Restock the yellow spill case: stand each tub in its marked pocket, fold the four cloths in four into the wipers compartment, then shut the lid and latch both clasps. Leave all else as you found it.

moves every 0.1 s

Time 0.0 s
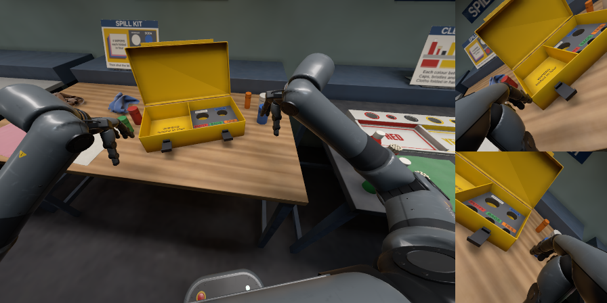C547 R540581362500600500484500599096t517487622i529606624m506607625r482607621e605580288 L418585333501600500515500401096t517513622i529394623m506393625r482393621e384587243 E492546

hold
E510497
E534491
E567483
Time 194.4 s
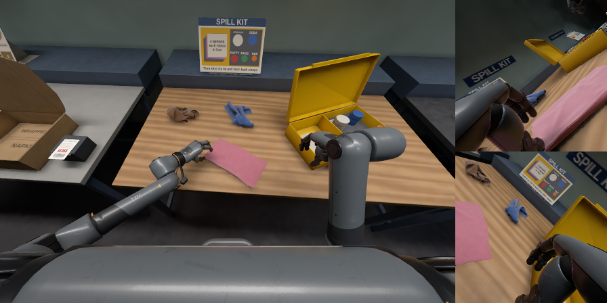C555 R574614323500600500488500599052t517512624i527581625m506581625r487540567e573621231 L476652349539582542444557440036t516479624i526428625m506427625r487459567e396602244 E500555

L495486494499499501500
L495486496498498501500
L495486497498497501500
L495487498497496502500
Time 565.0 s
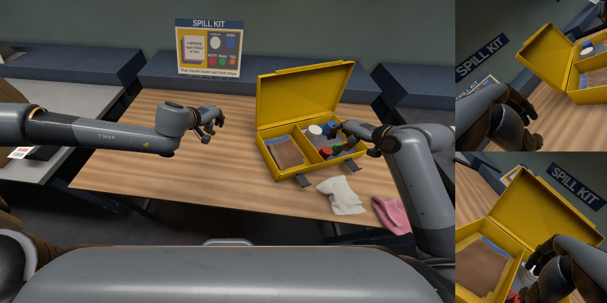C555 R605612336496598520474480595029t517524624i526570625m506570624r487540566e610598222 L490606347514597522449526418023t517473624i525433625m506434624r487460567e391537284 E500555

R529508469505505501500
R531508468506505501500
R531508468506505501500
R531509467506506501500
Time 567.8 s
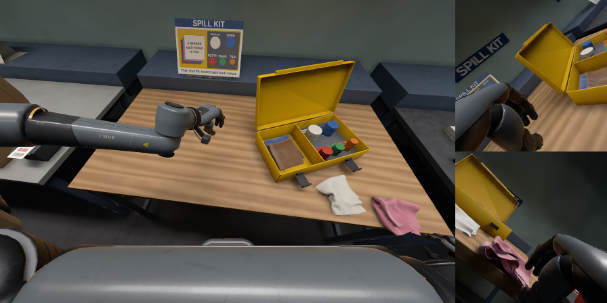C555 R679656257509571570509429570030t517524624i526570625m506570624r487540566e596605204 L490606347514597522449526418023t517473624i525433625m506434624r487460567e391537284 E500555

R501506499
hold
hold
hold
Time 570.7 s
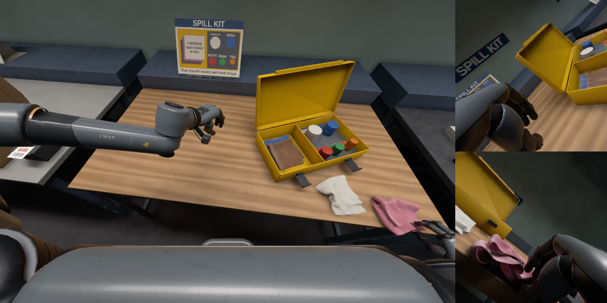C555 R681657269508571570509430570019t517529623i525565625m506564624r487540567e598606210 L490606347514597522449526418023t517473624i525433625m506434624r487460567e391537284 E500555

hold
R500499501
hold
hold
hold
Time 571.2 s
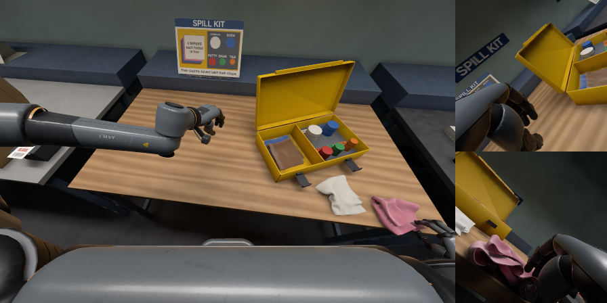C555 R681657270509571570509429570019t517529623i525565625m506564624r487540567e598606210 L490606347514597522449526418023t517473624i525433625m506434624r487460567e391537284 E500555

R500500498
R500500496
R499499496
R499499496
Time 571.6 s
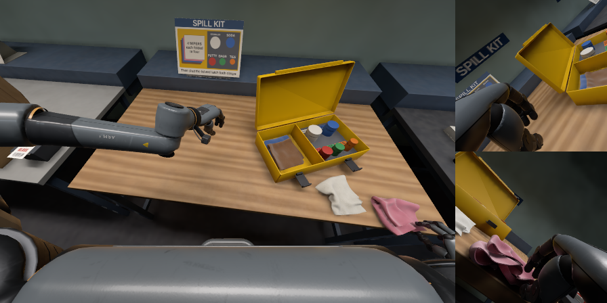C555 R680656268509571570509429570019t517529623i525565625m506564624r487540567e597606210 L490606347514597522449526418023t517473624i525433625m506434624r487460567e391537284 E500555

hold
hold
hold
R500498500
R500497500
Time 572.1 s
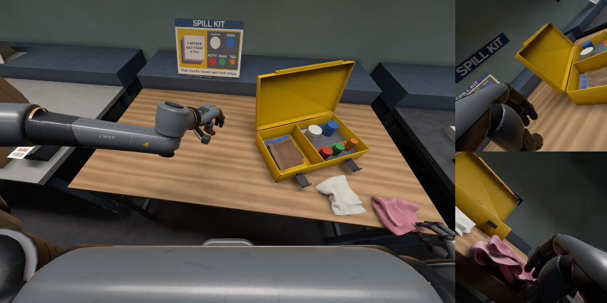C555 R680656268509571570509429570019t517529623i525565625m506564624r487540567e597606209 L490606347514597522449526418023t517473624i525433625m506434624r487460567e391537284 E500555

R500497500
R500497500
R500498502
R500499503
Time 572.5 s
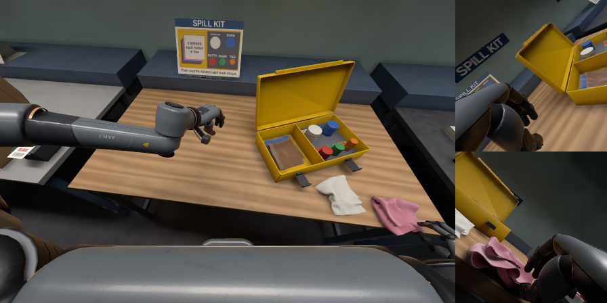C555 R681655268509571570509429570019t517529623i525565625m506564624r487540567e597606209 L490606347514597522449526418023t517473624i525433625m506434624r487460567e391537285 E500555

R500500504
R500500504
R500500503
hold
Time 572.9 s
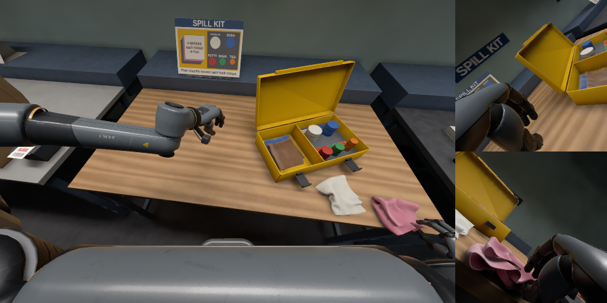C555 R681655270509571570509429570019t517529623i525565625m506564624r487540567e597606209 L490606347514597522449526418023t517473624i525433625m506434624r487460567e391537284 E500555

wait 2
Rt500504500i500495500m500495500
R500499499
Rt500504500i500495500m500495500
R500500499t500504500i500495500m500495500
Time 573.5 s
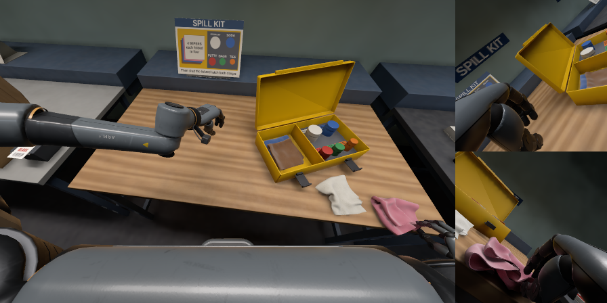C555 R681655270509571570509429570011t517533623i525560625m506560624r487540567e597606209 L490606347514597522449526418023t517473624i525433625m506434624r487460567e391537284 E500555

R500500498i500495500m500495500
Rt500503500i499495500m500495500
Rt500504500i499494500m500495500
Ri499494500m500495500
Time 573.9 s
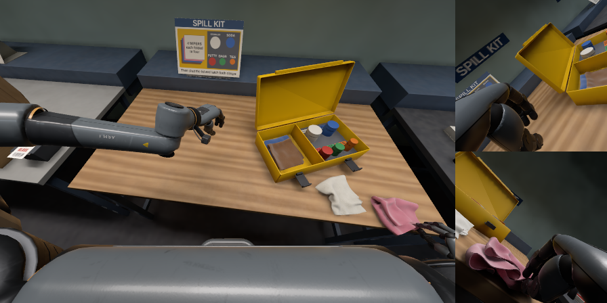C555 R681655269509571570509429570001t517537623i524554625m506553625r487540567e597606209 L490606347514597522449526418023t517473624i525433625m506434624r487460567e391537284 E500555

Rt500504500i499494499m500495500
Rt500505500m500495500
hold
Rt501505499i500496499m500497499
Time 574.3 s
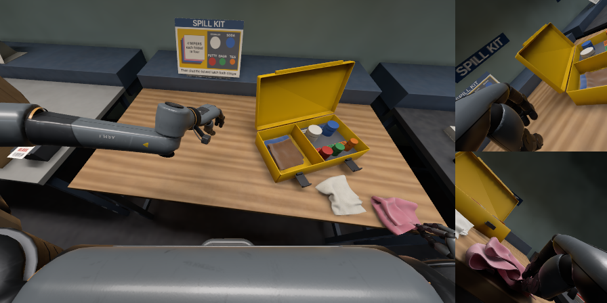C555 R681655269509571570509429570000t516537625i524551625m506549626r487540567e597606209 L490606347514597522449526418023t517473624i525433625m506434624r487460567e391537284 E500555

Rt501511496i499492497m500494496r500500498
Rt502517494i499490496m500491495r500500497
Rt502518493i499489496m500491495r500500497
Rr500500497
Rr500500497
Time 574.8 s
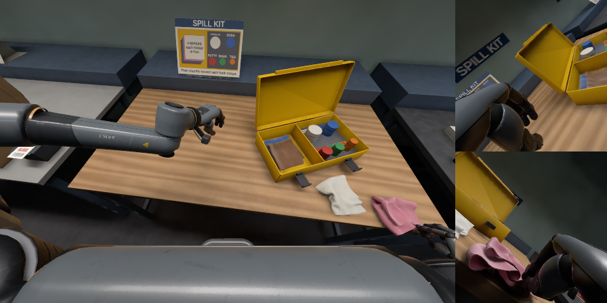C555 R681655269509571570509429570000t516539624i524548624m506546624r487540563e597606209 L490606347514597522449526418023t517473624i525433625m506434624r487460567e391537284 E500555

R500499500t502518493r500500497
R499495501i499491496r500500497
R499492501t503519493r500500497
R500491501e499498493
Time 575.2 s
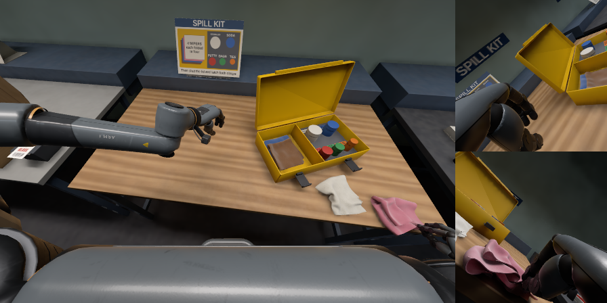C555 R680653269509571570509430570000t515539624i523547624m506546624r487540559e596607208 L490606347514597522449526418023t517473624i525433625m506434624r487460567e391537284 E500555

R500490502r500501498
R500489502
R499490502r500501499
R499490502r500501499
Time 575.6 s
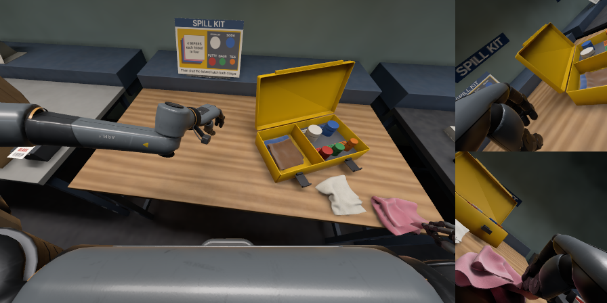C555 R680649270509571570509430570000t515539624i523546623m506546624r487541557e595606206 L490606347514597522449526418023t517473624i525433625m506434624r487460567e391537285 E500555

R499490503r500501499
R499489504r500501499
R499487505
R498483506499500500500
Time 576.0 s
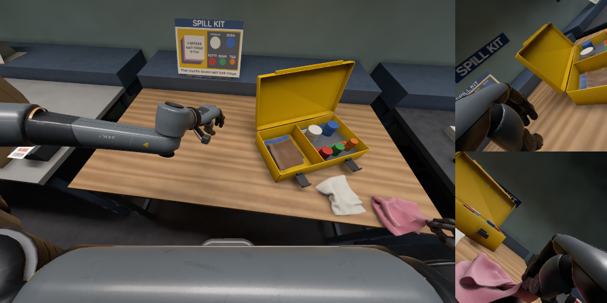C555 R680644272509571570509430570000t515539624i523546623m506546624r486542556e594606204 L490606347514597522449526418023t517473624i525433625m506434624r487460567e391537285 E500555

R498479508
R498476509499499500500
R498477509
R498477509499500500500
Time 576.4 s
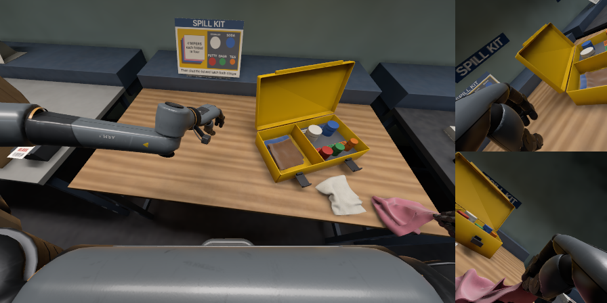C555 R679634275508572569508431572000t515539624i523546623m506546624r486543556e593605201 L490606347514597522449526418023t517473624i525433625m506434624r487460567e391537285 E500555

R498477509
R498476509499500500500
R498476509499500500500
R498477509499500500500e504493492
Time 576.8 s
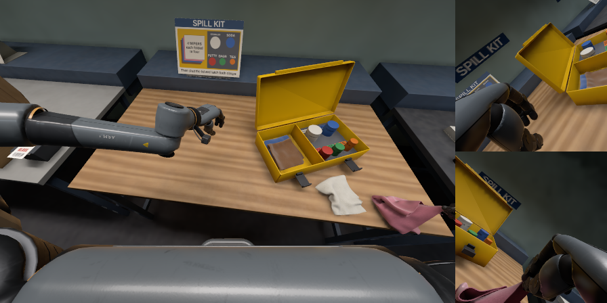C555 R678624279508573567508432573000t515539624i523546623m506546624r486543556e593604199 L490606347514597522449526418023t517473624i525433625m506434624r487460567e391537285 E500555

R498480508
R499484506
R499489504500500500500
R500495502
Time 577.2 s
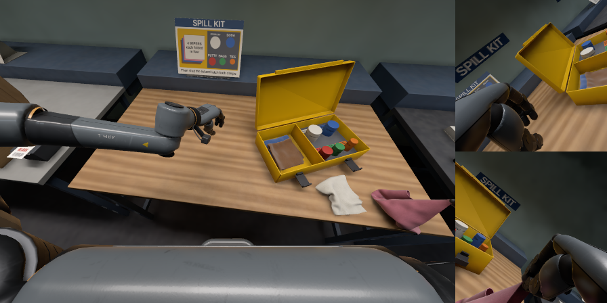C555 R678617282508574567508433573000t515539624i523546623m506546624r486543556e594601197 L490605347514597522449526418023t517473624i525433625m506434624r487460567e391537284 E500555

hold
R500500500
hold
hold
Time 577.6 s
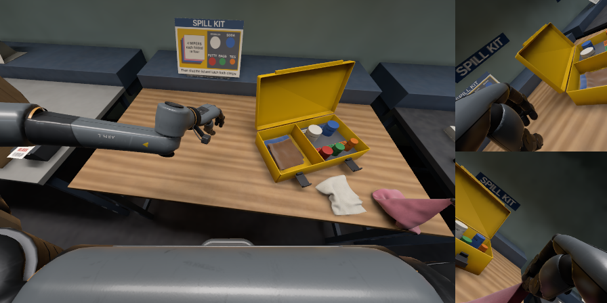C555 R678616282508574567508433573000t515539624i523546623m506546624r486543556e595601197 L490605347514597522449526418023t517473624i525433625m506434624r487460567e391537284 E500555

hold
hold
hold
R500500500499500500500
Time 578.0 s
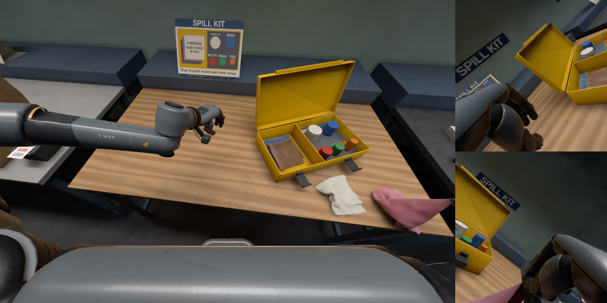C555 R678616282508574567508433573000t515539624i523546623m506546624r486543556e595601197 L490605347514597522449526418023t517473624i525433625m506434624r487460567e391537284 E500555

Re498506507
R500499500e493517521
Re491522530
Re492521534
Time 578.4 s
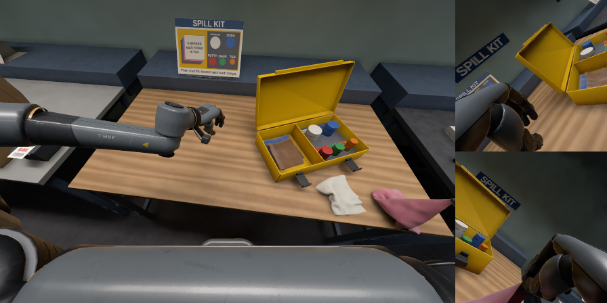C555 R678616282508574566508433574000t515539624i523546623m506546624r486543556e592607204 L490605347514597522449526418023t517473624i525433625m506434624r487460567e391537285 E500555

R501500500e493518536
Re495515537
Re496512539
Re497509539
